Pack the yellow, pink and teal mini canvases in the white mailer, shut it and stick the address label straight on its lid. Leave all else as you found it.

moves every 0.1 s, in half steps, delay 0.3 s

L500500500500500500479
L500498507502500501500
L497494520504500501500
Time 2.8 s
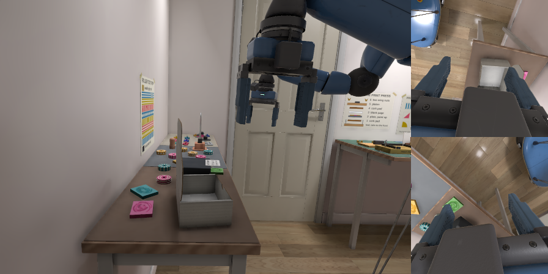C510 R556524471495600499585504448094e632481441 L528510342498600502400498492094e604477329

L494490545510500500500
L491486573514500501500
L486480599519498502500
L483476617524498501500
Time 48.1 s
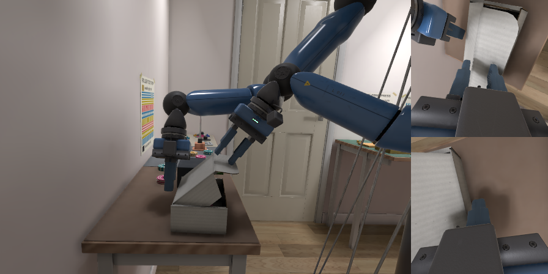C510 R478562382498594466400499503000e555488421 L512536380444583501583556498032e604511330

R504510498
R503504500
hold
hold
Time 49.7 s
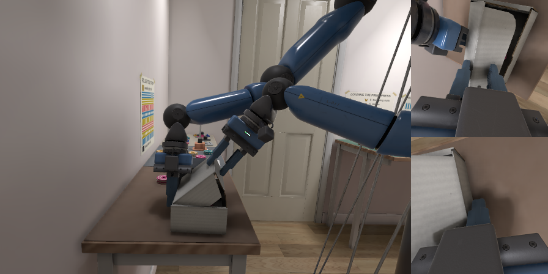C510 R480569379499594466400500502000e553486419 L507544380439580501579561498032e604511330

L508526499501500526500
L507520500499502514500
L507512500500500497500
L506506499500500483500
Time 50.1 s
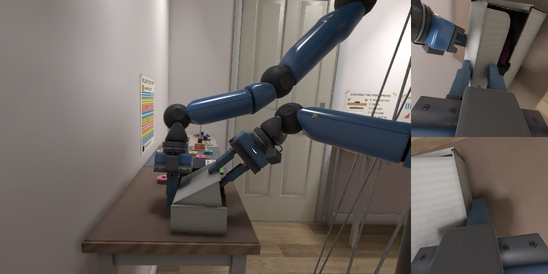C510 R480569379499594466400500502000e553486419 L508550380424565501565576499032e610511325

L503500500500500470500
L503498500500500463500
L504498501500500460500
L504500501499500462500
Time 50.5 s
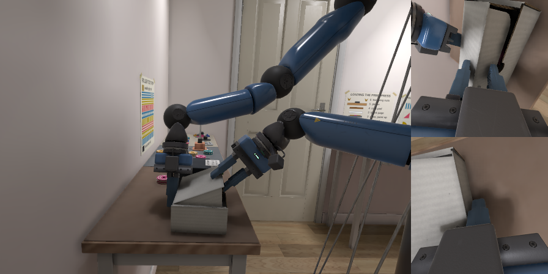C510 R481569379499594466400500502000e553486419 L509552380428569501569572499032e611511324

R498494499497504500500 L504504501499500464500
R496486499494512501500 L504510501501500468500
R492472497490524497500 L507520500500500477500
R491456498485534496500 L508528499500500487500
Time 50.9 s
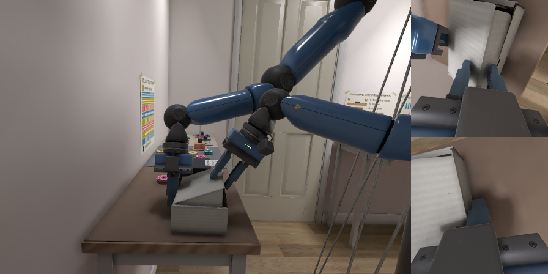C510 R481569379499594466400500502000e553486419 L510552380450587501587550498032e604511331

R493440502479542494500 L507532500
R497430510475548494534 L504528501500500500500
R504432531472552491500 L503520500500500503500
R517442555471552488500 L503512500499500504500
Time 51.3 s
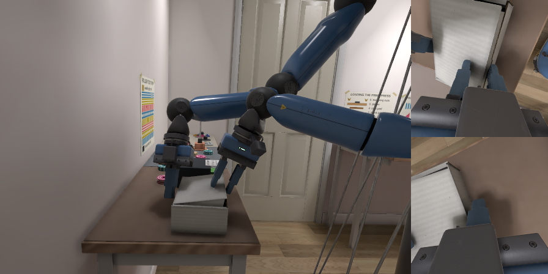C510 R479562379493591459403503523000e558490422 L511557380463593501593537498032e599510334

R529456582468548486500
R538468600466546485500
R546476609465546484500 L500494500501500498500
R550480610464544481500 L498482499
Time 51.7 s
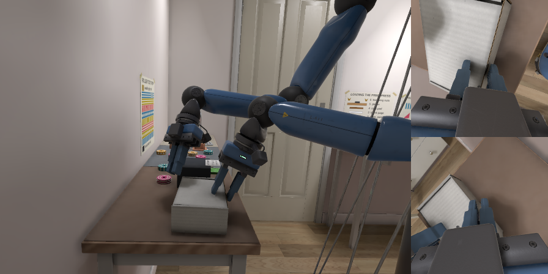C510 R481548388480581445419517555015e570500429 L512561380461592501592539498032e600510333

R553482609463542480500 L493466490500500497500
R556484609461540479500 L486454475501500496468
R557488607460538477500 L473452455499500494500
R557494605458538476500 L466456442499500494500
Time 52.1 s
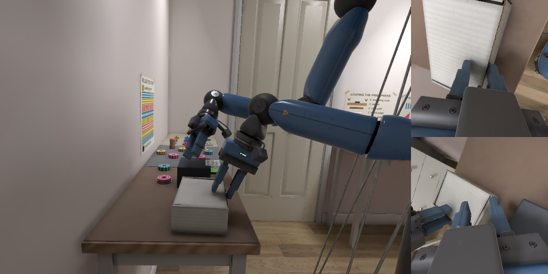C510 R492543411469568434445544571034e587507439 L512558379462592501592538498032e600510333

R560510594458534476500 L470468450
R561526583457530478500 L481480466
R559538564460526477500 L490492483
R553542547467520481500 L498498496
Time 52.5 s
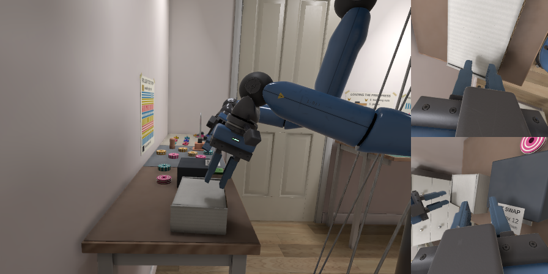C510 R505541434459552426474572565034e599509442 L506548370465594501594535498019e597510334

R536536529477514488500
R521524516486508492500
R510512507
hold
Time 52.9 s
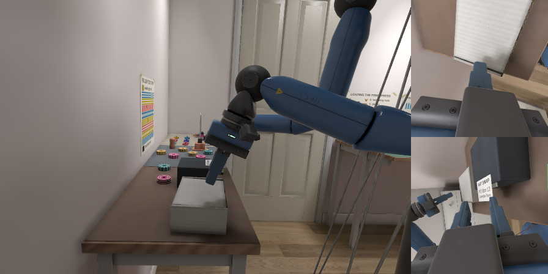C510 R517548446452538421496589545034e605510443 L504547367465594501594535498000e595510334

R500500500500500500500
hold
hold
R498502496
R494504488
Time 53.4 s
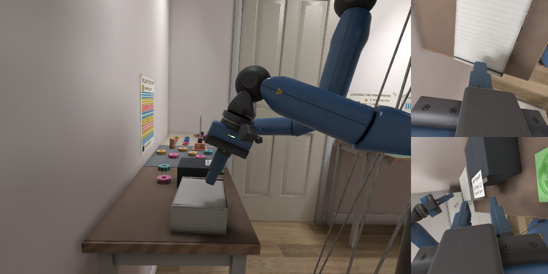C510 R518551448451535420499591541034e605510443 L504547366465594501594535498000e595510334

R489508482
R485512476
R485512474
R486510475
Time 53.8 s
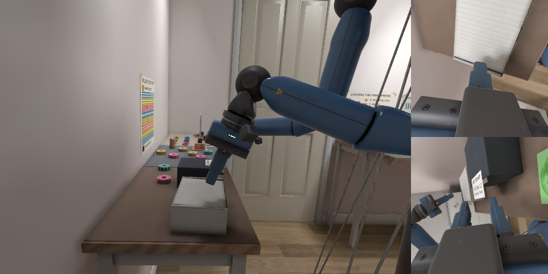C510 R518551446451535420499591541034e605510443 L504547367465594501594535498000e595510334

R489508482
R493504490
R496502495
hold
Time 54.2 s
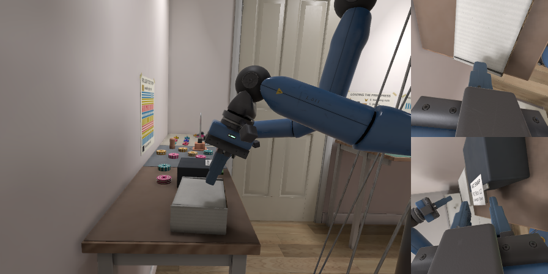C510 R514554441451535420499591541034e605510442 L504547367465594501594535498000e595510334

hold
R502500501500500500466
hold
hold
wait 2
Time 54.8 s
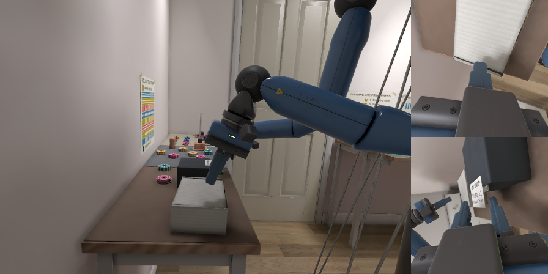C510 R514555440451535420499591541034e605510442 L504547367465594501594535498000e595510334

hold
hold
hold
hold
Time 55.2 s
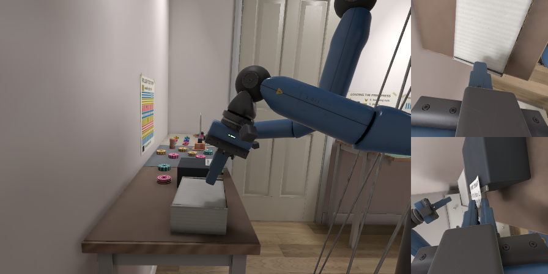C510 R514555440451535420499591541001e605510442 L504547367465594501594535498000e595510334

hold
R501496498
R506492499501500498500
R513486500503502500500
R518478499504502501500
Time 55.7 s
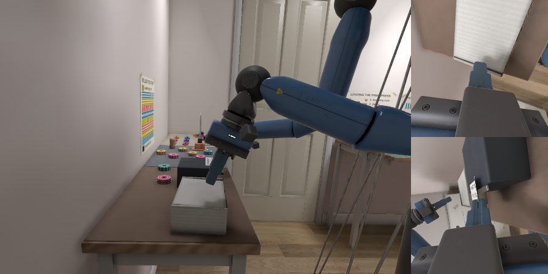C510 R514554440451535420499591541000e605510442 L504547367465594501594535498000e595510334

R523470492504500501500
R522466484504500501500
R511472461504502501500
R498482439506502502500
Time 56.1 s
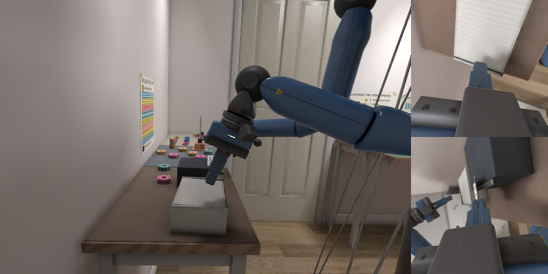C510 R516552440450537422500590543000e608511440 L504547366465594501594535498000e595510334

R484494418
R475500406503500502500
R471502401504500501500
R471504401504502501500
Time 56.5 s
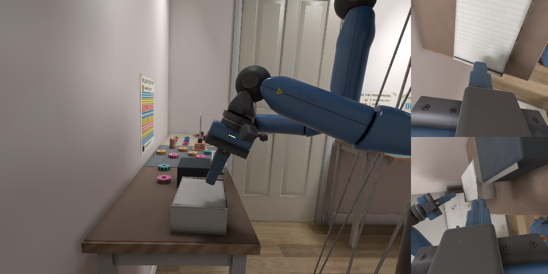C510 R519546434449540423500589546000e615511435 L504547367465594501594535498000e595510334

R474504401504502501500
R474504401506502502500
R474502408
R477502420503500502500
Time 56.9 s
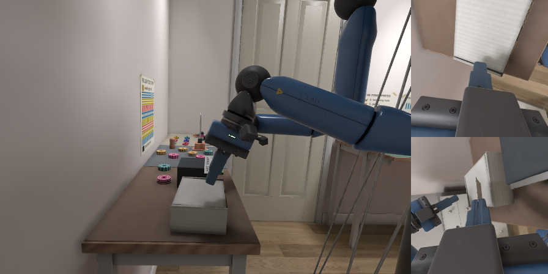C510 R512546411449542425500587549000e619511435 L504547367465594501594535498000e595510334

R483502445
R489500467
R495502484
hold
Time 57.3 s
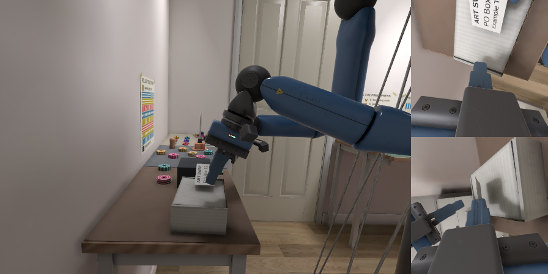C510 R507547391447544427499585553000e617511436 L504547367465594501594535498000e595510334

R500500500501500498500
hold
hold
R500504500
